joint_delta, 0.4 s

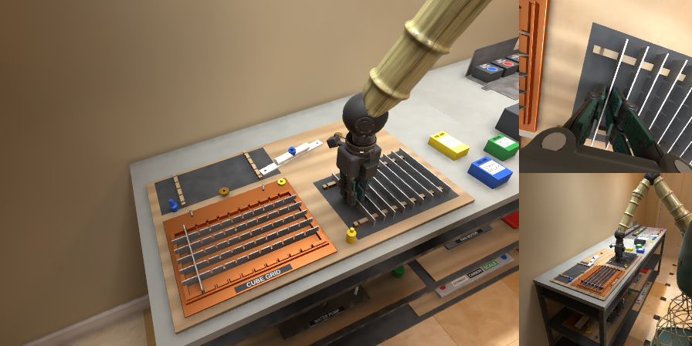R joints 146 19 4 124 -43 -27 53, 598 -285 906, 0 -1 -100, -37 -93 1, 13. Torso joints 618. Base. Camera 340 217 1490, 57 -47 -68, -69 -71 -9

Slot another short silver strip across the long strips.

R500500500500500501500487 B500500500
